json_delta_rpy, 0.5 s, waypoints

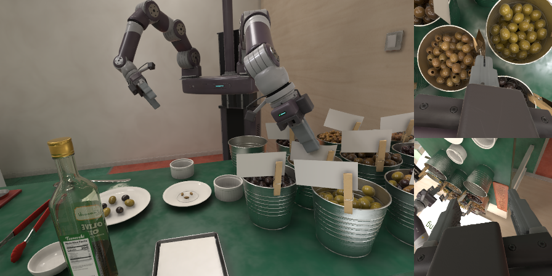R 456 -45 270, -3 73 -68, -61 -55 -57, 72. L 513 570 189, -18 47 -86, 98 9 -15, 1. Camera 1052 690 376, -75 -60 -29, -61 79 -7

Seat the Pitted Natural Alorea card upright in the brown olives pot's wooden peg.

{"left": {"position": {"x": 4.3, "y": -7.3, "z": -2.7}, "rotation": {"roll": 4.2, "pitch": 3.5, "yaw": -1.4}, "grip": 0.00}}
